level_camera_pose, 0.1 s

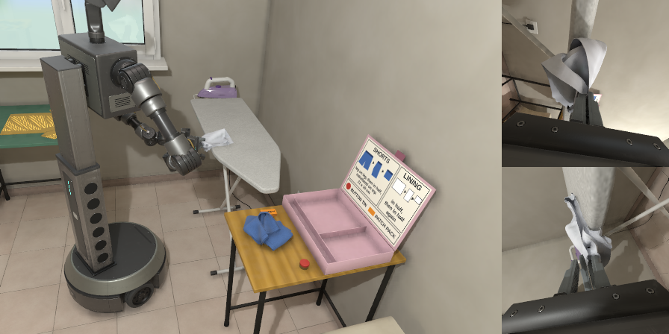R -182 947 1726, 37 17 91, -6 99 -16, 24. L -174 953 1764, 100 3 7, 3 -100 0, 2. Base. Camera 1049, 5 53 85, 100 -9 0
R455737681537517591494599484024 L456738691600503507503400500002 B500500500

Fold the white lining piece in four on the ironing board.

R454737681538517591494599484024 L456738691600503507503400500000
